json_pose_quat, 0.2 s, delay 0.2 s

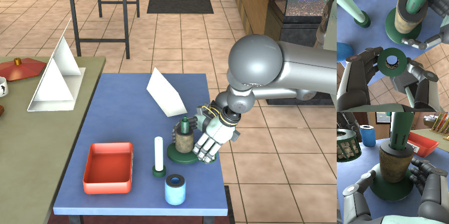R 541 1 38, 51 81 -30, 86 -47 19, 81, tips 0 -50 145, 23 49 147, 0 49 147, -23 49 147. L 464 87 83, 35 -17 -92, -45 -89 0, 55, tips 0 35 145, 23 -30 146, 0 -37 147, -23 -33 146. Base. Camera 428 1065 822, 14 -84 -52, -99 -16 0
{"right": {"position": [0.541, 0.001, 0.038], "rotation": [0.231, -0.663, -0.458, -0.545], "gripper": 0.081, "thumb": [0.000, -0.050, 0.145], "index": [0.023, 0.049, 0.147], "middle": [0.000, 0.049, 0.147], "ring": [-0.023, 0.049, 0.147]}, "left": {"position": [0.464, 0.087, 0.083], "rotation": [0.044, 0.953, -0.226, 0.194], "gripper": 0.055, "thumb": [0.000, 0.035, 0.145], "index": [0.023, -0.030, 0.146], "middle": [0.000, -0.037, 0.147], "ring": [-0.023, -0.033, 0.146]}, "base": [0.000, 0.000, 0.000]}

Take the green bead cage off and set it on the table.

{"right": {"position": [0.539, 0.000, 0.028], "rotation": [0.229, -0.667, -0.460, -0.539], "gripper": 0.085, "thumb": [0.000, -0.054, 0.145], "ring": [-0.023, 0.048, 0.147]}, "left": {"position": [0.463, 0.088, 0.032], "rotation": [0.046, 0.954, -0.225, 0.195], "gripper": 0.040, "thumb": [0.000, 0.022, 0.143], "index": [0.023, -0.027, 0.146], "middle": [0.000, -0.025, 0.145], "ring": [-0.023, -0.026, 0.145]}}
